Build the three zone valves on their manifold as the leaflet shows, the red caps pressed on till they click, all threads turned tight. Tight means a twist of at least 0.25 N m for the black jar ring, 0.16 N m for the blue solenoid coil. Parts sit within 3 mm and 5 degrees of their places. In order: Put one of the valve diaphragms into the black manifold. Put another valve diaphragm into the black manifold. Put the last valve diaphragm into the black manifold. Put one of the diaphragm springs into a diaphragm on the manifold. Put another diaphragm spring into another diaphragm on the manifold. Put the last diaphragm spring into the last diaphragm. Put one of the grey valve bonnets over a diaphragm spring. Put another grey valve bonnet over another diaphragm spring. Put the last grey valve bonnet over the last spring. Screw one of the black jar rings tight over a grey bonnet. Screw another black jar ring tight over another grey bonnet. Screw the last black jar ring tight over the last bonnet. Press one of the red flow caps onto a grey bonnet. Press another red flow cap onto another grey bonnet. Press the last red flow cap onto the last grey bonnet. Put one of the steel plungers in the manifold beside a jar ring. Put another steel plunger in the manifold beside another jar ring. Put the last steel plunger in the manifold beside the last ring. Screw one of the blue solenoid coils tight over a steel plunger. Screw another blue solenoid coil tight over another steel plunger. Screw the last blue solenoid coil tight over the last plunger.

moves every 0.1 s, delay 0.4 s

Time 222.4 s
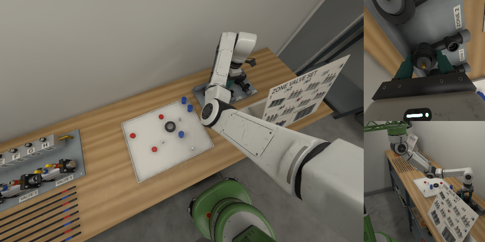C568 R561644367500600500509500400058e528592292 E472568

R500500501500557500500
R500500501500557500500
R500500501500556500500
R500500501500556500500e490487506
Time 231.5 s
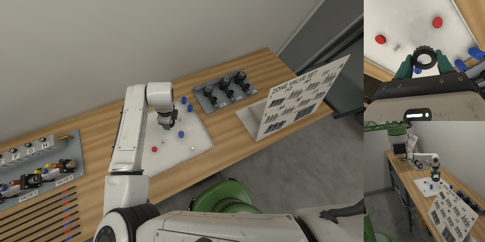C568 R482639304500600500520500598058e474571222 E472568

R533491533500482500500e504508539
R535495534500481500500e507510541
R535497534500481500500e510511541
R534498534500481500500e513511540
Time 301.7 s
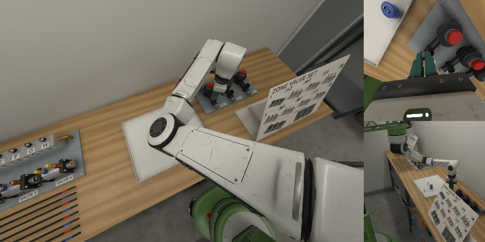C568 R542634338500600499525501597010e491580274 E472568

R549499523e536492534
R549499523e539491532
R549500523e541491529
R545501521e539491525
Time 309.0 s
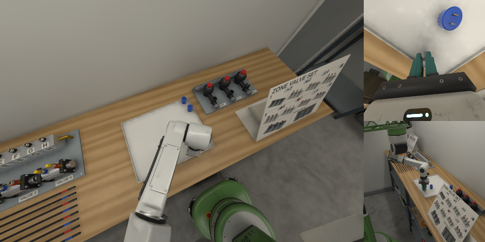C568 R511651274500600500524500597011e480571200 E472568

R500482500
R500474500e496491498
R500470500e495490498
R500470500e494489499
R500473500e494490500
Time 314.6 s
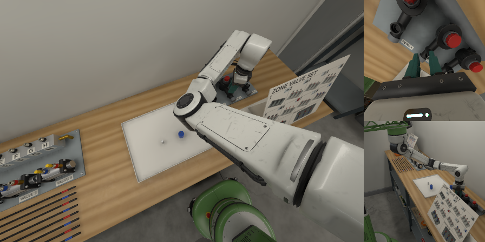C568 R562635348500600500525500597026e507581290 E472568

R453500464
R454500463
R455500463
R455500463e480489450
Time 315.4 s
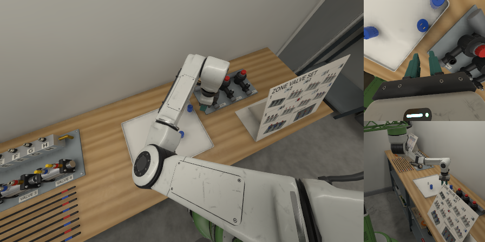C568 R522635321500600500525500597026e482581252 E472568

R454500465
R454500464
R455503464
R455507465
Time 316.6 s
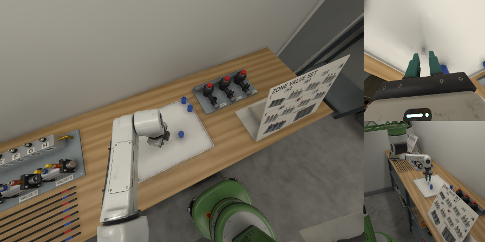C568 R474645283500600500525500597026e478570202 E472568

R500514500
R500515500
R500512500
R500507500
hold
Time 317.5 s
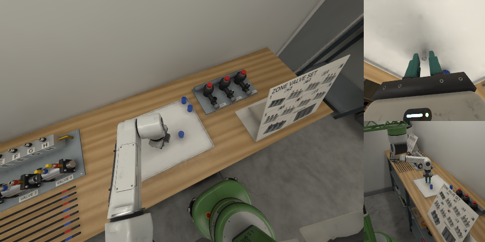C568 R474652283500600500525500597026e480573203 E472568

hold
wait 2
R500499500
R500491500
R500481500
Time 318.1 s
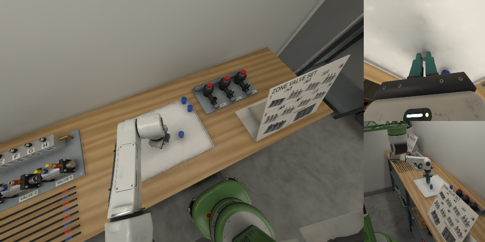C568 R474651283500600500525500597012e480572203 E472568

R500473499
R501470499
R501470500
R500473500
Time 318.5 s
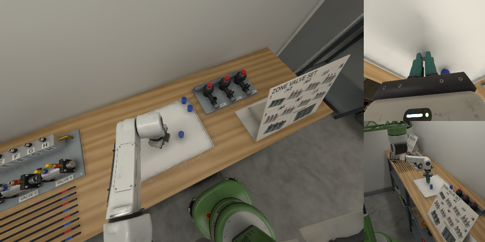C568 R474649283500600500525500597011e480572203 E472568

R500483500
hold
hold
hold
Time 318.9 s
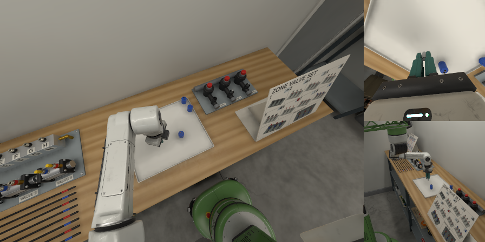C568 R474637283500600500525500597011e477567201 E472568

R515500513
R531500526
R541499535
R543499535
R544500536
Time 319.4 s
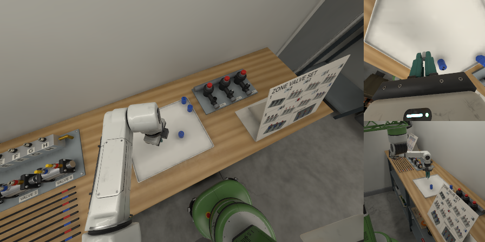C568 R474634283500600500525500597011e476565201 E472568

R544500536
R544499537
R544499536
R543500536
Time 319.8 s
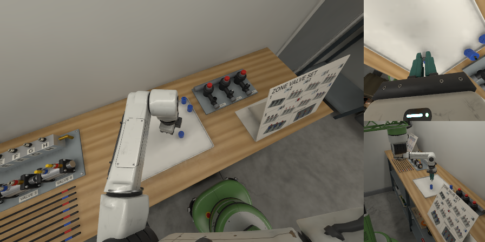C568 R489634295500600500525500597011e474569214 E472568

R543500536
R543500536
R544500536
R544500536501501500500
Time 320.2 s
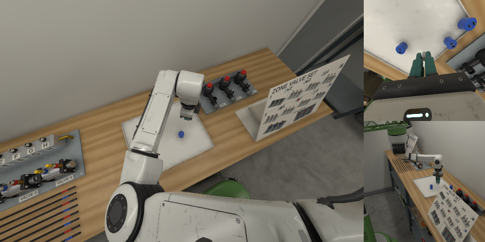C568 R507634310500600499525501597011e476575234 E472568

R543500536
R539501533
R533501528
R520500516
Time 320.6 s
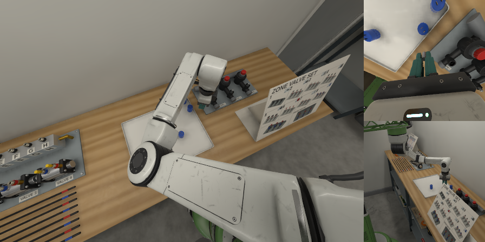C568 R523634323500600499525501597011e482579256 E472568

hold
R500499501
R500500500
hold
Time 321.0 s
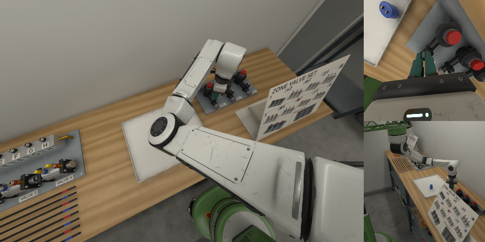C568 R542635339500600499525501597011e491580274 E472568

hold
R499505500
R499511500
R500514499
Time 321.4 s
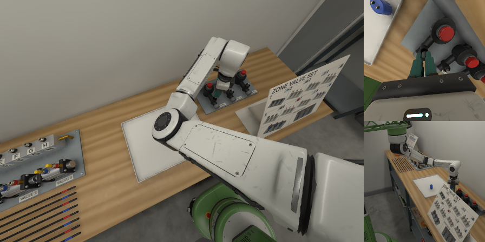C568 R544635340500600500525500597011e492580275 E472568

R500513499
R500511500
R500507500
R500503500
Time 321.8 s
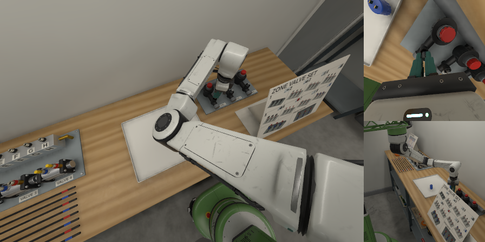C568 R543637340500600500525500597011e493581275 E472568

hold
hold
R500500500500499500512
hold
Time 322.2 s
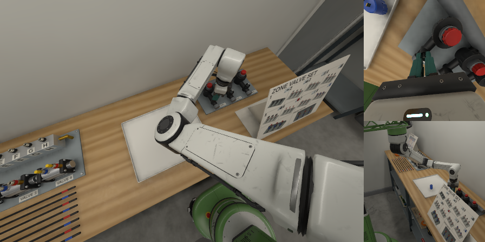C568 R543642340500600500525500597011e494583274 E472568

R500500500500500500500
hold
hold
hold
R498494499500499500520
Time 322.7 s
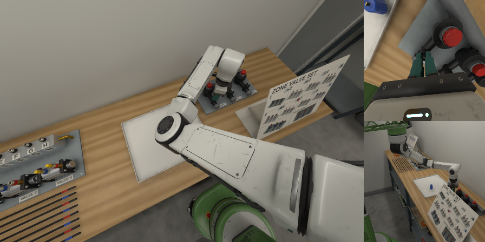C568 R543642340500600500525500597011e494583274 E472568

R494484498500497500500
R484482494500493500500
R471489490500488500500
R462496487500485500500
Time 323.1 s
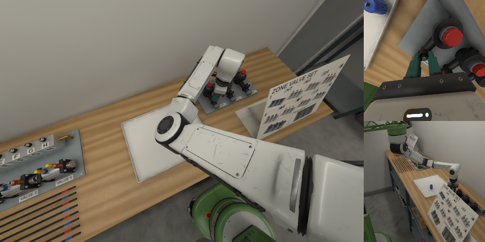C568 R543642340500600500525500597023e494583274 E472568

R460499485500484500500
R460501485500484500500
R459501486499484500500
R462503487499485500500
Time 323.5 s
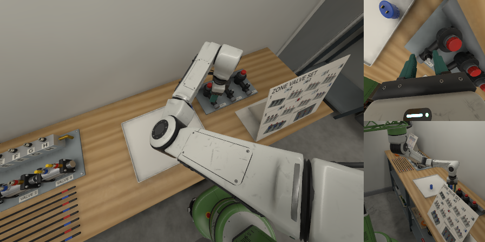C568 R537637338500600500515500599043e490582270 E472568

R467507488500488500500
R477508492500492500500
R489504496
hold
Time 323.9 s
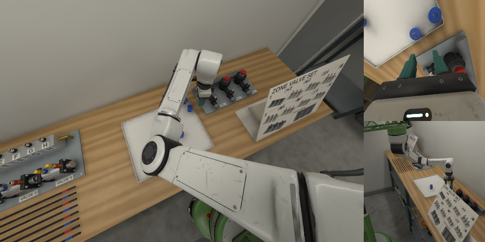C568 R522637333500600500495500600043e485583257 E472568

R500500500500500501500
hold
hold
R500507500500496500500
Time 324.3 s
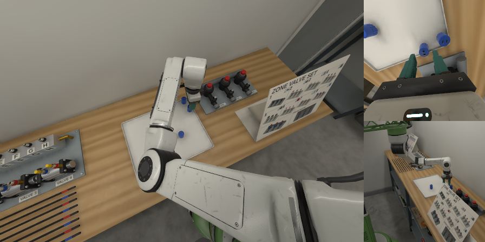C568 R510639329501600500479500598043e484584250 E472568

R500516499500493500500
R500521499500494500500
R500520500
R500517500
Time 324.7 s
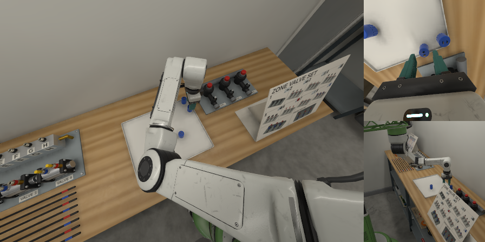C568 R510639329500600500479500598043e484584250 E472568

R500513500
R500508500
hold
hold
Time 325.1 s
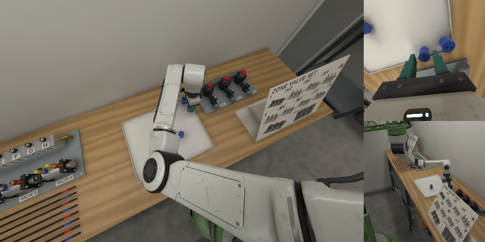C568 R509647329500600500472500596043e487587249 E472568

R500499500500500500460
R500499499500500500460
R500499500500500500460
R500500500500500500461
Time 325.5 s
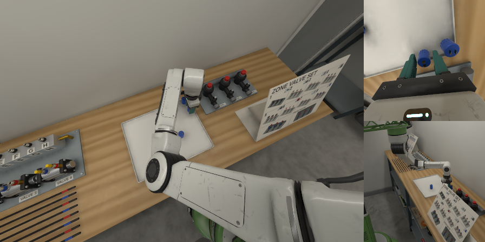C568 R509651329500600500472500596043e488588249 E472568

R500500500
hold
R500498500
R500491500
R500482500
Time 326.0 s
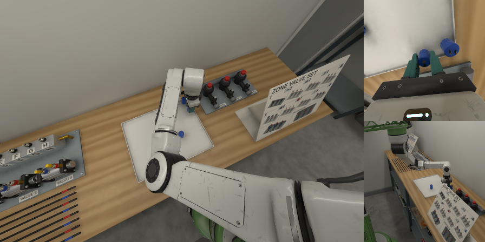C568 R509651329500600500472500596029e488588249 E472568

R500474500
R500469500
R500469500
R501473500
R501483500
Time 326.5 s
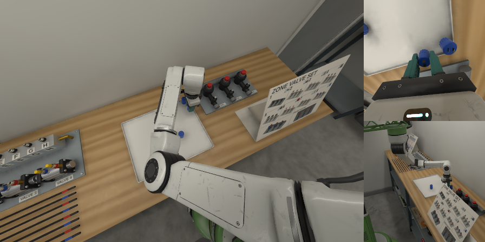C568 R509647329500600500472500596029e487587249 E472568

R500493500
hold
hold
R518495507500494500500
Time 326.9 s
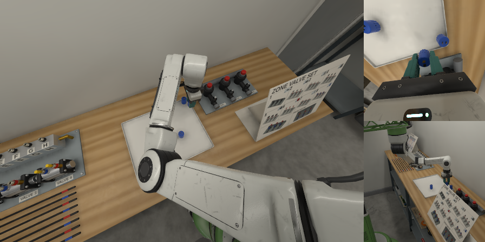C568 R509635329500600500472500596029e484584250 E472568

R536491514500488500500e509503525
R548492519500484500500e509497536
R550495521500482500500e512496539
R553498522500481500500e515495541
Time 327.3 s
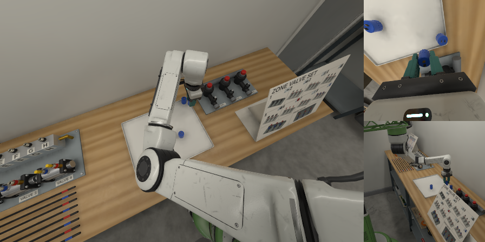C568 R509633329500600500472500596029e483583251 E472568

R554499522501480500500e521498540
R553499521501480500500e527503537
R553499521501480499500e532507535
R553499521500480499500e535506535
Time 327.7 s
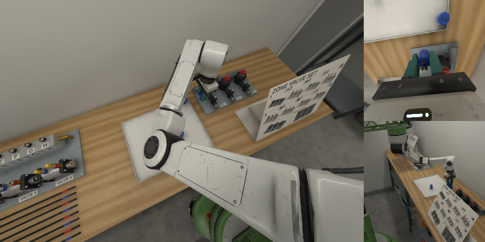C568 R527630336500600500453500588029e488583264 E472568

R553499522500480500500e537503534
R553500522501480500500e539500532
R553500522501480500500
R553499521501480500500
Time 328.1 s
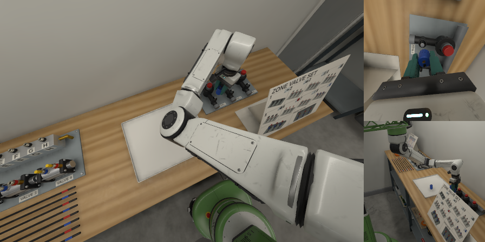C568 R549630345500600500430500571029e499583280 E472568

R552499521501481500500
R548499520501482499500
R541500518501484499500
R525499511501490500500
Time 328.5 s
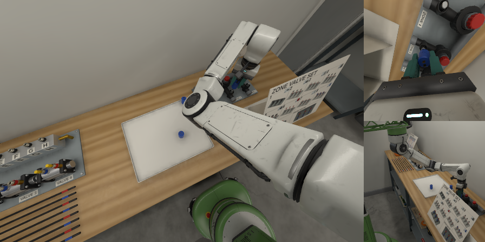C568 R571630354500600499412500548029e515584294 E472568

hold
hold
R499500500
hold
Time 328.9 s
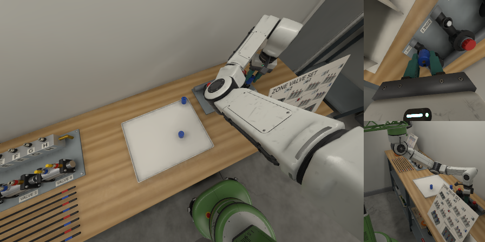C568 R591630362500600499403500523029e533581304 E472568

hold
R500505500
R499511500
R499515499
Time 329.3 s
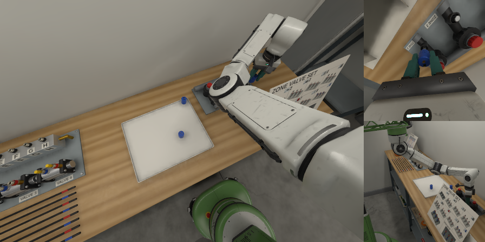C568 R594630363500600500402500520029e535581305 E472568

R499514499e499502498
R500511500
R500506500
R500503500
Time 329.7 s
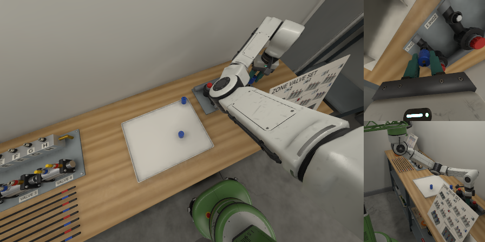C568 R593633363500600500402500520029e535581304 E472568

hold
hold
R500501500500521500500
R500501500500542500500
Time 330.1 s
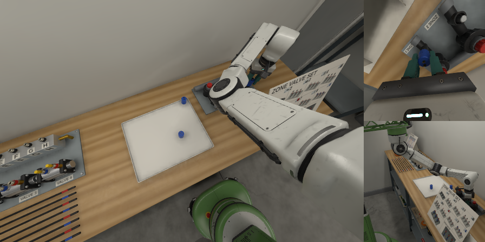C568 R593637363500600500402500520029e535582304 E472568

R500501500500551500500
R500501500500552500500
R500501500500552500500
R500501500500552500500e494487508
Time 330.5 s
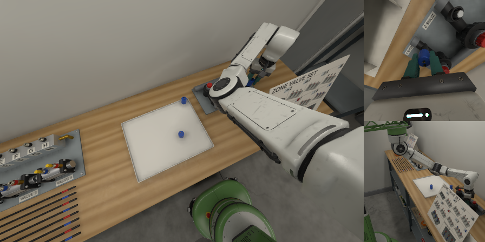C568 R594637363500600500408500539029e535582304 E472568

R500501500500552500500
R500501500500553501500
R500501500500553501500
R500501500500552500500
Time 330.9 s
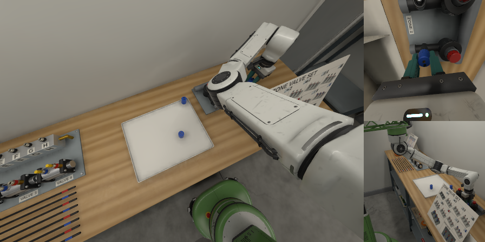C568 R594637363500600500458500591029e532578306 E472568

R500501500500552500500
R500501500500552500500e497488506
R500501500500552501500
R499501500500552501500
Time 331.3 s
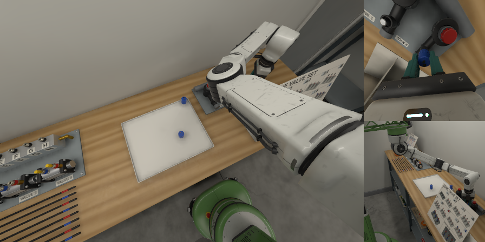C568 R594637363500600500523500597029e530573309 E472568

R500501500500552500500
R499501500500552500500
R500501500500552501500
R500501500500548501510e499490505
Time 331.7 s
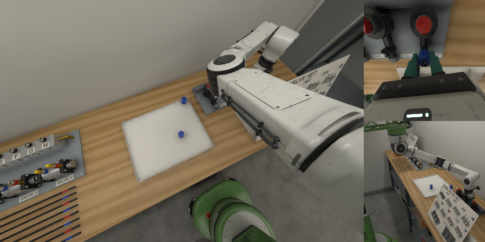C568 R594638363500600500588500548029e529569312 E472568

R500501500500531500509
hold
hold
hold
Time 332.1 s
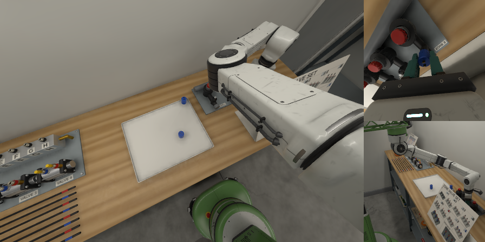C568 R594638363500600500597500476029e529566313 E472568

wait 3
R500500500500477500500
R500500500500454500500
R500500500500444500500e501508496
R500499500500443500500
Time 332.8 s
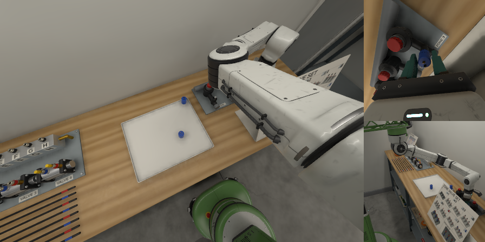C568 R593638363500600500591500459038e528564314 E472568

R500499500500442500500
R500500500500442500500
R500500499500442500500e503509496
R500500500500442500500
